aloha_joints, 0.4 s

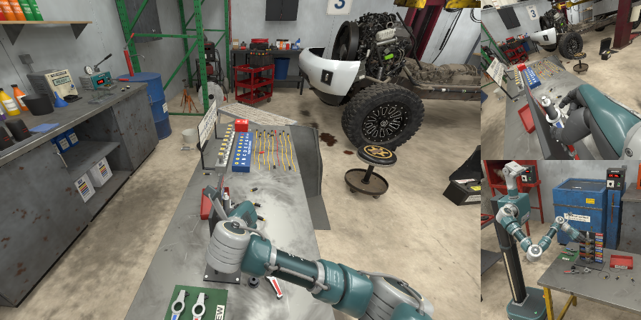R joints 51 22 -68 114 -2 -98 137, 578 32 1045, 62 45 -64, 59 -81 0, 26, tips 15 18 124, 15 75 126, 6 43 74, -10 40 66, -21 39 60. Torso joints 767. Base. Camera 143 -2 1509, 84 0 -55, 0 -100 0
[0.889, 0.386, -1.183, 1.998, -0.038, -1.705, 2.385, 0.27, 0.015, 0.018, 0.124, 0.015, 0.075, 0.126, 0.006, 0.043, 0.074, -0.010, 0.040, 0.066, -0.021, 0.039, 0.060, 0.767, 0.000, 0.000, 0.000]

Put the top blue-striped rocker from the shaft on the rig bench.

[0.886, 0.392, -1.206, 1.935, -0.048, -1.635, 2.412, 0.27, 0.015, 0.018, 0.124, 0.015, 0.075, 0.126, 0.006, 0.044, 0.074, -0.010, 0.040, 0.066, -0.021, 0.039, 0.060, 0.767, 0.000, 0.000, 0.000]
